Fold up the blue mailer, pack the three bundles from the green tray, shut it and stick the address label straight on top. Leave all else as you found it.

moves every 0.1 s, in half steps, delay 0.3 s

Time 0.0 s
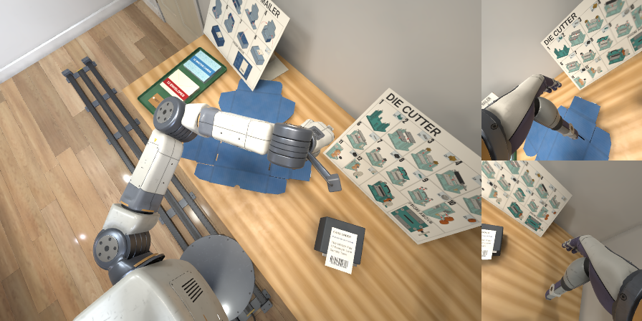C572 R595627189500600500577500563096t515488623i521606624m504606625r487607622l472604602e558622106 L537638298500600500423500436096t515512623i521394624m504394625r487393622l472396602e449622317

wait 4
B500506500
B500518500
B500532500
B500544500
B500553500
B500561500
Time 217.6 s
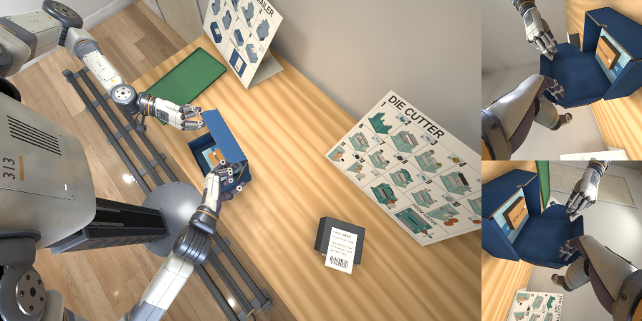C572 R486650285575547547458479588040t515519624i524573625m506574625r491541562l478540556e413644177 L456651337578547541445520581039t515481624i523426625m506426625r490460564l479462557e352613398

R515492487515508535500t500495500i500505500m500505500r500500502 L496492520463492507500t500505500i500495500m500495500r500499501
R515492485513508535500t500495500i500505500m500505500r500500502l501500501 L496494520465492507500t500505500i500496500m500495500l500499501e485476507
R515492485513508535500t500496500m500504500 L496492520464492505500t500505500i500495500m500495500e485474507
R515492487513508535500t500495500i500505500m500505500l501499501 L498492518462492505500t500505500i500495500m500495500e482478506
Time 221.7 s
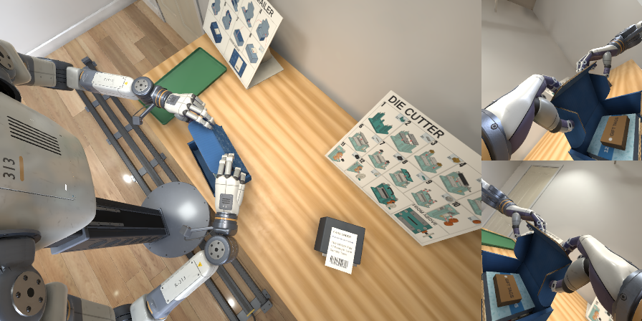C572 R479652290507561579505421561068t514506625i524590626m506588625r490540566l479539560e414650188 L458652327570561464446579528069t514495624i524410625m506412625r490460566l478461559e333638368

Ri500496500r500500497 Li499505500
Rt500505500i500495500m500497500r500500497l500500498
Ri500494500l500501498 Li500505500
R494508497504490500500r500500497l501501498 L494508499498512498500t502498501e500514476
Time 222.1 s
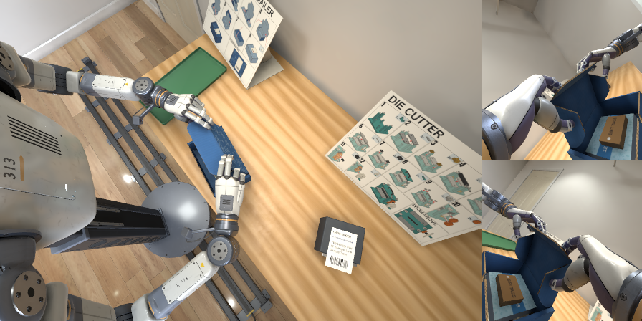C572 R479652290506561579505421561064t515509625i524590625m506585625r490540565l479539559e414650188 L458652327570561463446579528068t515494624i524410625m506412625r490460566l478461559e333638368

R485516489508476499500i500495500m500499500 L486516495495524492500i500506501m500501500e503524462
R481522488512466499500t500501500i500498500r500500499l500499500 L481520494493532491500e511524469
R483522488510464501500t501499500i500501500m500501500r500500502l500499501 L481522494493536493500t501499500i499504501e521516490
R487522491508464501500t501498500i500502500m500502500r500500502 L486522495495538494500t501492500i499505500m500503500r500500499
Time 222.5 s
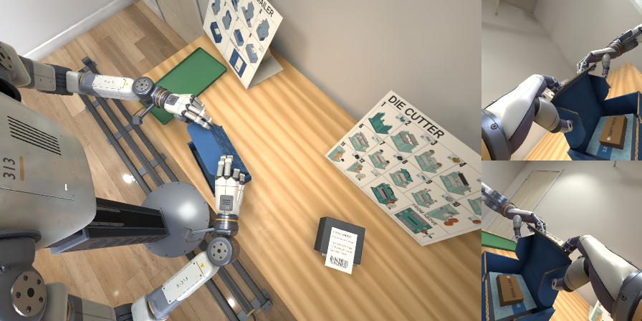C572 R478652290505560580504420560061t514510625i524589625m506583625r490540562l479540556e414650188 L458652327570561461447580529068t515495624i524411625m506412625r490460566l478461559e333639366

R489522493506464501500t501500500i500501500m500501500l500500501 L486522495495538494500t500492500i499504500r500500498l501500498
R489522493504462502500t501499500m500501500 L488522495496538496500
R489520493502462502500 L489522495498536498500i500506500m500502500r500500498
R491520495500462500500 L492522497500536500500i500507500m500502500l500500499
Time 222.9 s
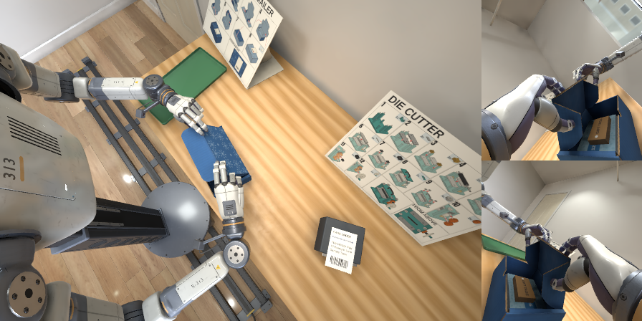C572 R473657287483554582489416553063t514510625i524591625m506583625r490540563l479539557e423650191 L453657325560554441461584538065t515493625i524411626m506414625r490460566l478461559e338643364

R492522497500464500500 L492522497500538502500i500506500r500500499
R494522499500464500500i500497500 L492522497502538502500t500499500i500502500m500500499
R494520499498464500500t502501500 L494522497502536502500t500501500i499500500m500499500r500500501
R496514498498474498500i500497500 L496516496502526502500l500500501
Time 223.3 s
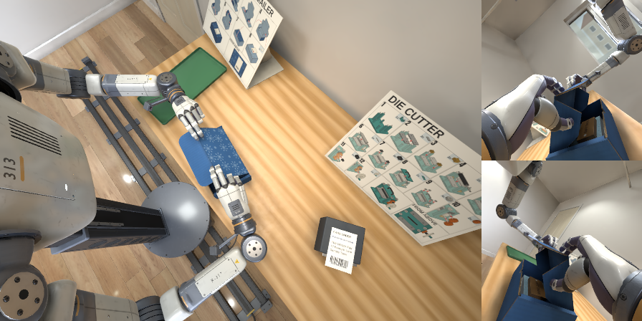C572 R471661286462553576476415547064t514509625i524591625m506584625r490540563l478539557e434649194 L450661323544553427473585545061t514490625i524412626m506416625r491460563l479461557e348643368

hold
Ri500498500 Li500501500
Lt500499500
Ri500497500
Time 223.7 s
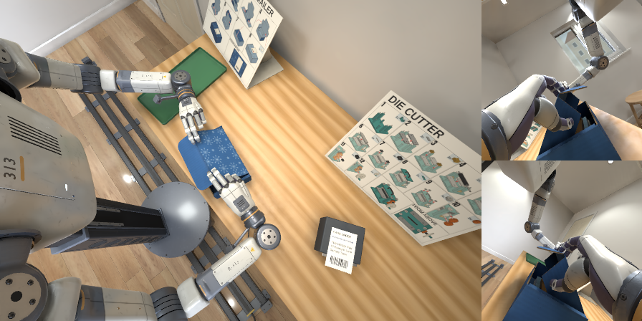C572 R469664285448553567467415542063t515509625i524589625m506584625r490540563l478539557e441648198 L449664322528554420482584551062t514491625i523411625m506416625r491460564l479461557e356643371

R500500502t500502501
hold
R498500502 Lt500498500i500502500
R498500502t500502500i499498501
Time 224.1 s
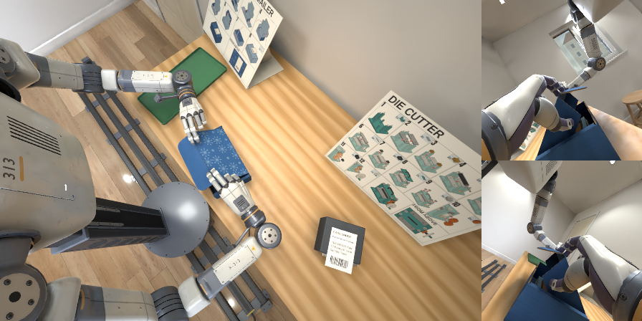C572 R469664285447554566466416542063t515508624i524588625m506584625r490540563l478539557e442647198 L449664322527554420483584551063t514491625i523411625m506415625r491460564l479461558e357643371

hold
hold
Rt501498499i500498500r500500503l500500502 L495468514500498500500i501501501
Rt501504500i500496500m500497500r500500502l500500501 L491440529500492502500t500500501i501499501m500498500
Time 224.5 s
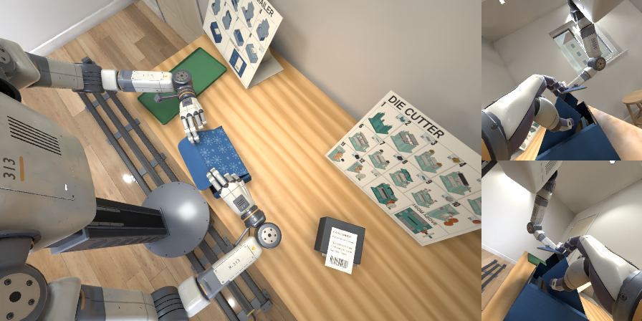C572 R469664285447554566466416542062t515509625i524588625m506584625r490540563l478539557e442648198 L449664322527554420483584551062t514491625i523411625m506415625r491460564l479461558e357643371

Rr499500500l501501499 L492436527503480506500i500499500e452476522
Rt500506500i500495500m500496500r500500497 L497458508503470512500t500503500m500495500e440484507
Ri500494500m500497500l501501497 L501468494503464514500t500504499r500500501
Rr500500497 L503470490503462514500t501506499i500497500m500495500l500500501
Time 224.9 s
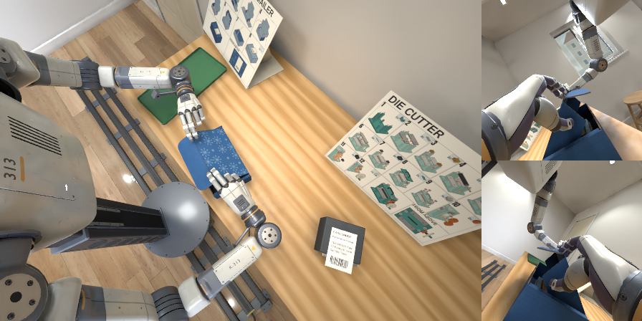C572 R469664285447553566467415542063t515508625i524588626m506584625r490540565l478539559e442648198 L448659325528555421481584551062t514491625i524412626m506415625r491460564l479461558e354640374

Rt499501500i500496500r500500497l500500498 L505472488505462514500
Rt499500500m500499500r500501498 L505474488505462516500t501505500i500496500m500496500
Rt499499500i499497500 L505476488505462514500r500500501
Ri499498500m500501500r500501501l500500501 L505478488503464514500t500504500i500497500m500496500
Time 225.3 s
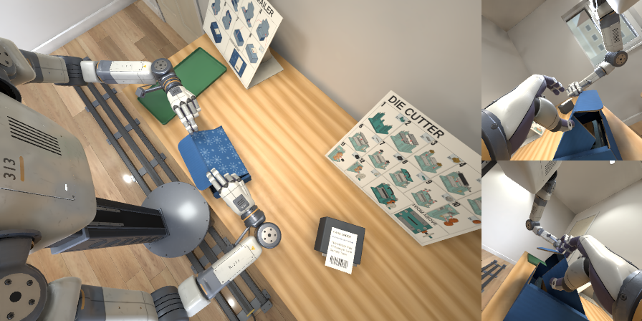C572 R469664285447553566467415542057t515511625i524586625m506580625r490540562l479540555e442648198 L448651325541560432460579546071t515495625i524410626m506410625r491460565l479461559e340635376

Rt500499500 L505484489503472510500t500503500m500498500
Rr499500502l500500502 L503490494503480506500
Rt500499500i500498500r500499502 L504496496502486504500
Rl500499502 L504498496502486504500e509472527
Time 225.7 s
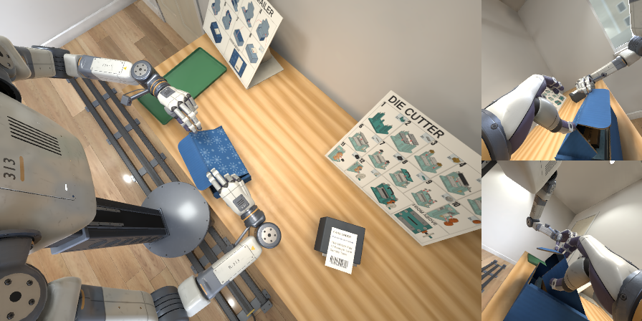C572 R469664285447553566467416542059t515510625i524586625m506580625r491541560l479540555e442648198 L449647323550567444443573537078t515500625i524407626m506406625r491460566l478461559e335630380

Rr500500502 L504500496503486506500e513470531
L501494490501490506500t500501500i500498500m500498500
L502486480499490508500e486546455
Rt500499500 L505490484501486514500e466598389
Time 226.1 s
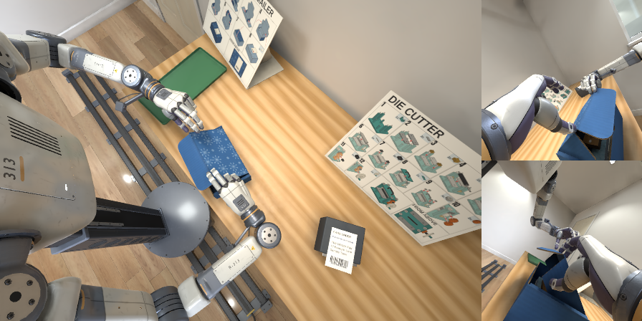C572 R469664285447554566466416542060t515509625i524587625m506581625r490540563l478540557e442648198 L450645322553570452436570531082t515502625i524405626m506405625r491460566l478461559e335623386

L507500491502478524500t500502500i500499500m500498500e471616354
L509504491503480532500e503604351
L513506485503480536500t500502500i500498500m500498500e533602332
Rl501500501 L512510479501482538500e556590316
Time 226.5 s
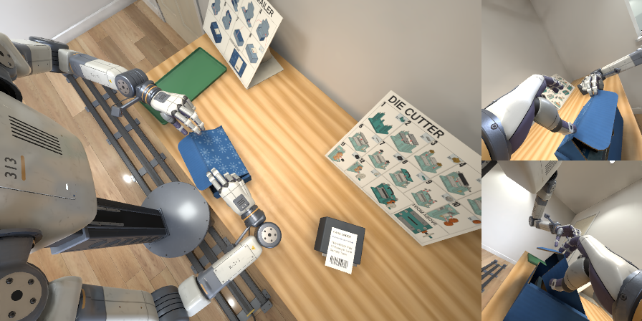C572 R469664285447554566466416542060t515509625i524587625m506581625r490541564l478539558e442648198 L451644319552573456430566526084t515503625i524403626m506403625r491460566l478461559e334630379

L510514475501482538500t500502500i500498500m500498500e572570315
L510516473501484538500e581544330
L512518475501484538500t500502500i500498500m500497500e586522346
L514518475501486538500m500498500e584504366
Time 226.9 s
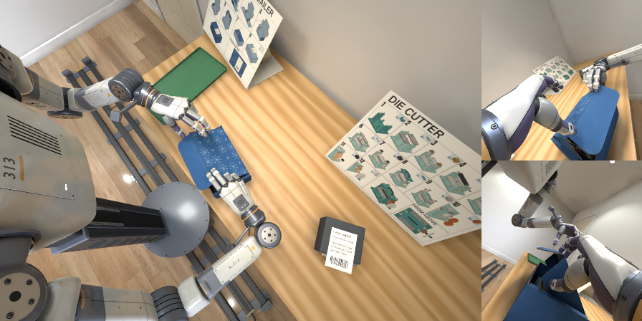C572 R469664285447554566466416542061t516508625i524587625m506581625r490541564l478539558e442648198 L452645317540584463414548516089t515505624i524401626m506401625r491460566l478461559e338650346

L510516477501488534500t500502500i500498500m500497500e571496395
L505510484500492520500e543494442
Lm500499500e514498481
Ri500498500
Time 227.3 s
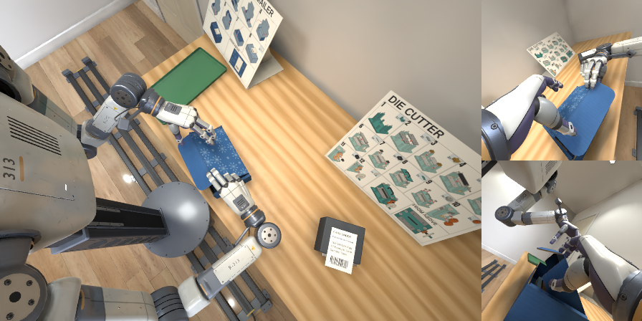C572 R469664285447554566466416542061t515508625i524587625m506581625r490541564l479539558e442647198 L454649312521592467403524506094t515508624i524399626m506399625r491460566l478461559e354656315

hold
hold
hold
L503508488496508496500e491502515
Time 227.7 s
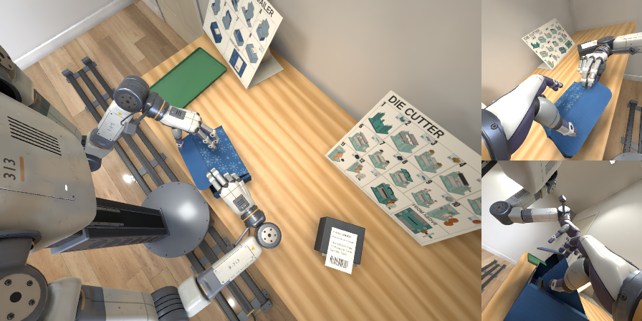C572 R469664285447554566466416542062t515508625i524587625m506581625r490541564l479539558e442648198 L454650310514593467401515502096t515509624i524398625m506397625r491460566l478461559e360655307

L504516474489516493500e481504530
L505522465485522489500e474504543
L505522467485520489500t500498501e476504544
L504526482489514495500t500493502i500501500m500503500r499500499e481502532
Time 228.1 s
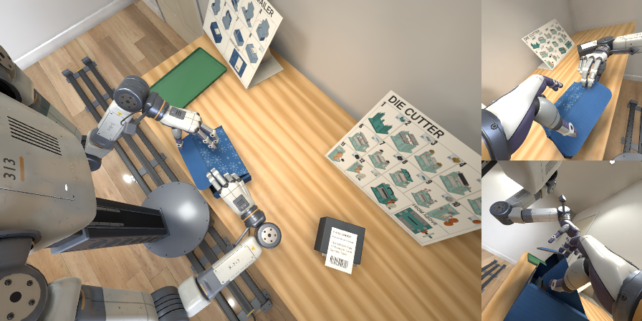C572 R469664285447554566466416542062t515508625i524587625m506581625r490541564l479539558e442648198 L454651309514593466401516503096t515509624i524398625m506397625r491460566l478461559e359655308

L503528494t500496500i500502500m500504500r499500500e487500515
L504526504t500498500i500503500
L505526506t500490501i500505501m500506500r500500499l501500499
L505526506t501470501i499514502m500515500r500500497l501500498
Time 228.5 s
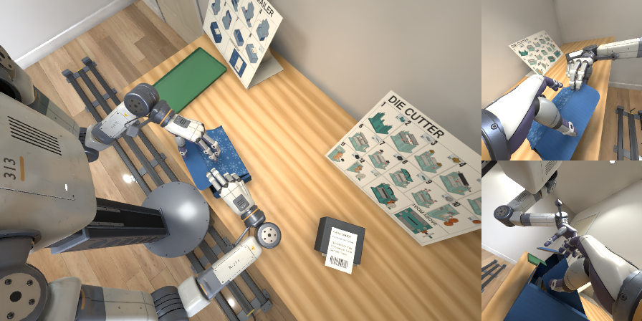C572 R469664285447554566466416542062t515508625i524587625m506581625r490541564l479539558e442648198 L455655303514589456404522515094t515507625i524398626m506398625r490460566l478461559e355656316

L505528506t501463499i499518502m500518499l501500497
L507528507t502453492i499523500m500522497r500500497
L507526507500500498500t501467490i499518498m500516497r500500497l501500498
Rt500500499i500501500m500505500r500500502l500500501 L507524505505502491500t496527498i501491497m500490500r500500502l500500502
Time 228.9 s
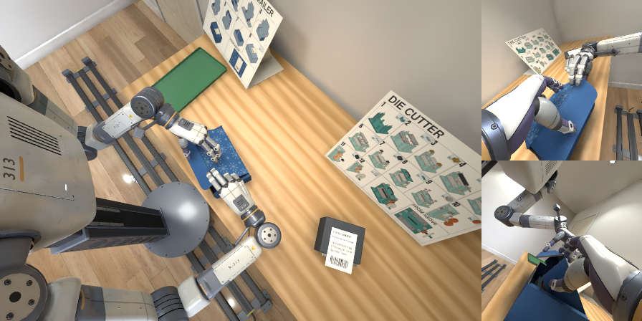C572 R469664285447554566466416542061t515508625i524586625m506581625r490541564l479539558e442648198 L456660304514589456404522515077t516498626i524405627m506406626r490460565l479461558e353656316

L504522504511506487500t495532500i501493498m500494502r500500502l500500502
L504518504516508482500t494541498i501485497m500486501
Rr500499501 L504510502518510480500t496526496i500496500m500495501r500500502l500500502
L502506500513506487500t496517496m500498499
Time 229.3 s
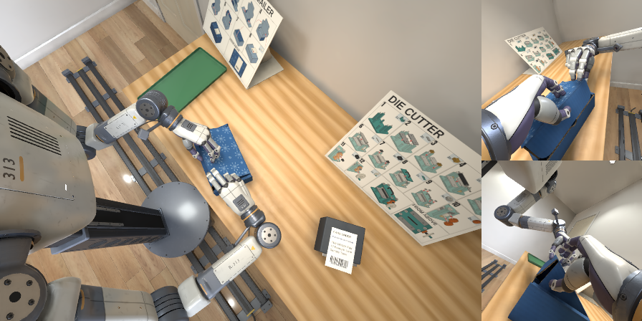C572 R469664285447554566466416542062t515508624i524585625m506584625r490541565l479539559e442648198 L457666305517589457405526516045t518477624i523418626m506417625r490460563l479461557e351656317

Lt498507498i500501501m500502500
Lt498499500
Lt499494501
Lt501476504i499508500m500508499r500499499l500500499
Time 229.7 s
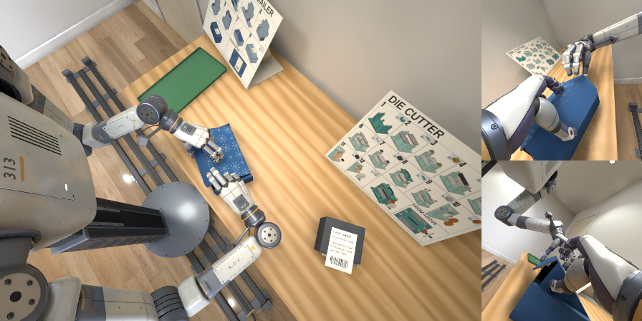C572 R469664285447554566466416542064t515507624i524586625m506586625r490540566l479539559e442648198 L458667306523591465409533524087t514511621i524409625m506408626r490460565l479461559e348655319

Lt502462503i499515500m500514498r500500497l500500498
Lt502471503i499511500m500510499
Lt500485500i500508499m500508499r500500497l501500497
Lt498498499m500505500
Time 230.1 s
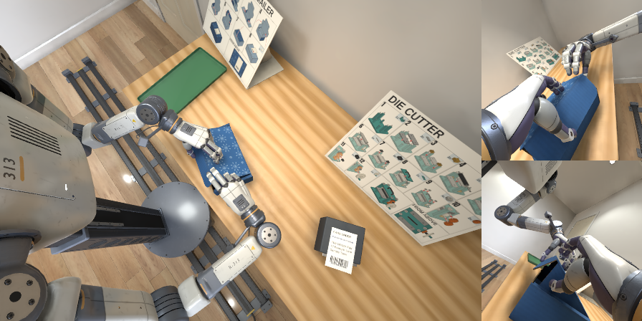C572 R469664285447554566466416542064t515507624i524586625m506586625r490540567l479539559e442648198 L458667306524591465409533524075t514503623i523412625m506413625r490460565l478461559e348655319

Lt498501499m500504500r500499498
R516492501498500500500 Li500503500
R546478502494500499500 Lt497499500l500499499
R574474517489502495500 Lt496495499i500504500m500506500r500499499
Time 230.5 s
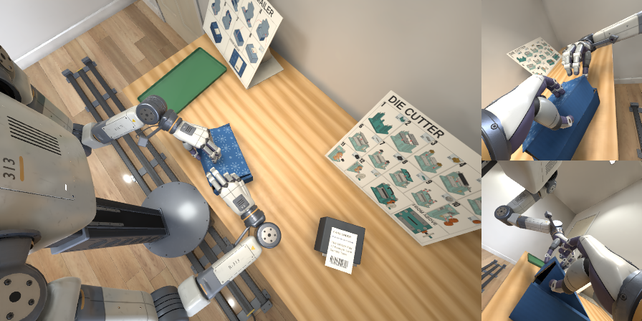C572 R469664285447554566466416542064t515507624i524586625m506586625r490540567l479539559e442648198 L458667306524591465409533524051t517486625i523420625m506419624r490460562l479461556e348655319

R586488542485504493500e569478552 Lr500499498l500499498
R586500566483504491500e571476572 Lt496497499m500505500
R581506579481504492500 Lt497498500i501501500m500503500l500500499
R560512587483504491500 Lt497499500r500500501l500500501
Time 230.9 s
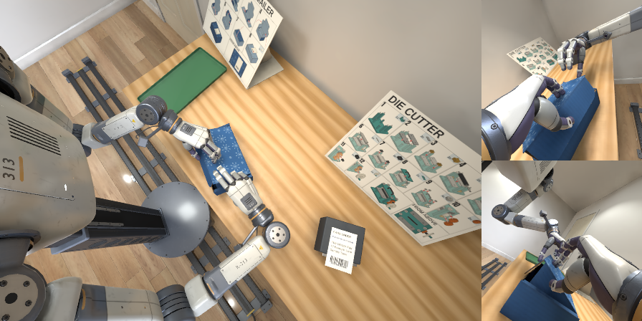C572 R479661287449558564465418546064t515507624i524586625m506586625r490540567l479539559e451644204 L458667305524591465409533523052t516488624i523422625m506421625r490459561l479460555e348655319

R527522594485504493500 Ll500501502
R493530601489502495500 Lt498499500m500502500r500501502
R473534603491502495500 Li500500501r500501502l501501502
R465534598494504497500 Lt498499500r500501502
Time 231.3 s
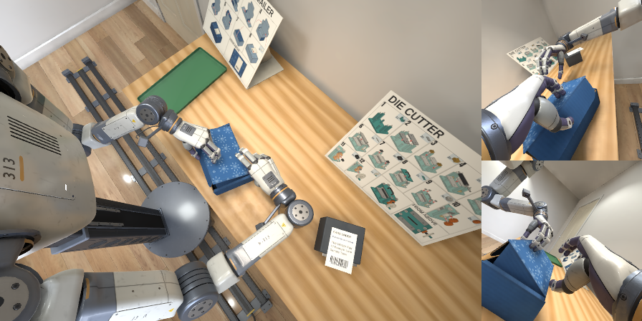C572 R492663300453566558463425555064t515507624i524586625m506586625r490540567l479539559e462640216 L458667305524590465409533523051t516489624i524423625m506421625r490458559l478459554e348655319

R462536588494504497500 Lr500500502l501500502
R464534566496502496500
R467530537 Lt498499500l500500501
R475524514 Lr500500501
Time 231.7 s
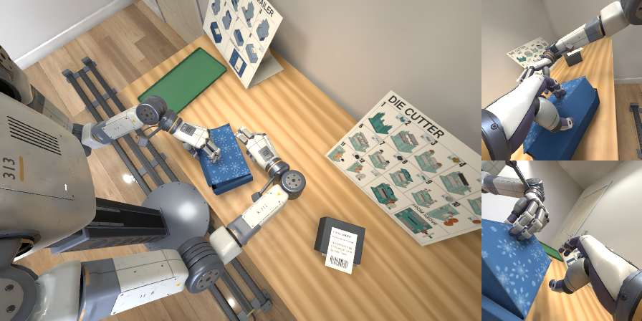C572 R489669320456571554462430560064t515507624i524586625m506586625r490540567l479539559e463639230 L458667305524591465409533523052t516489624i524423626m506421626r490460562l479461556e348655319

hold
hold
Rt500500501 Lt498499500
R500500500
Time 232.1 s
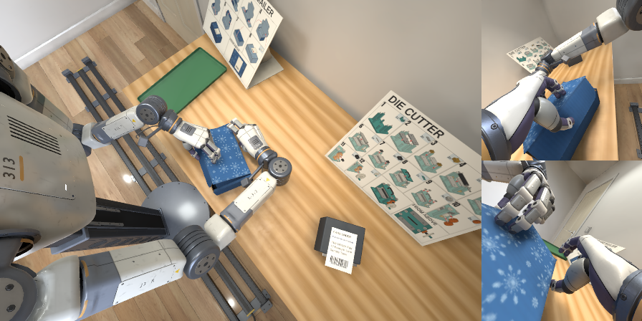C572 R482675329457573553461432562064t515507624i524586625m506586625r490540567l479539559e460640235 L458667305524591465409533523052t517489624i524423626m506421626r490459563l479461557e348655319

Li500499500l500500501
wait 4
L509500505
Rt500500499 L517500509
L523500510
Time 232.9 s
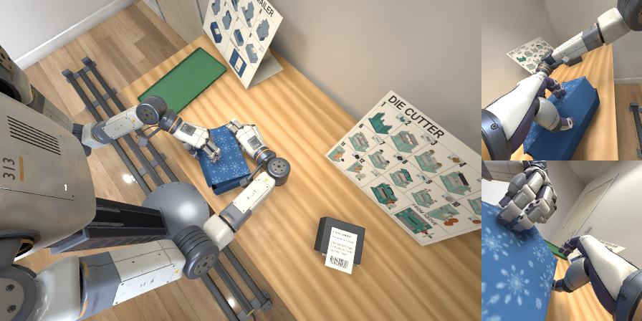C572 R482676329457573553461432562064t515507625i524586625m506586625r490540567l479539559e460640235 L458667305524591465409533524053t517490624i524422626m506422626r490459564l479461558e348655319

R500502500 L525502508t498500500i500493500m500492500r500500502l500500501
Rt504501500 L525502508t497505500i500489500m500487500
L521502508t495504500
Rt507501501 Lt492501500m500494500e509502513
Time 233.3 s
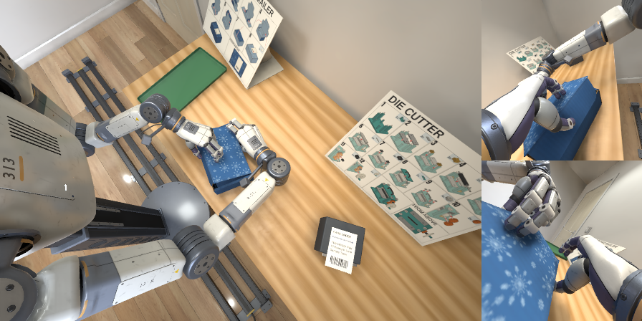C572 R482676329457573553461432562065t512506624i524586625m506586625r490540567l479539559e460640235 L461667307523591465409533524055t518492624i524422626m506423625r490459564l479461558e351656319

Rt508501501 Lt489498500
R498502500498500502500t509501501 Lt488495500
Rt509501501 Lt486494500
R498502498t510501501 Lt485493500
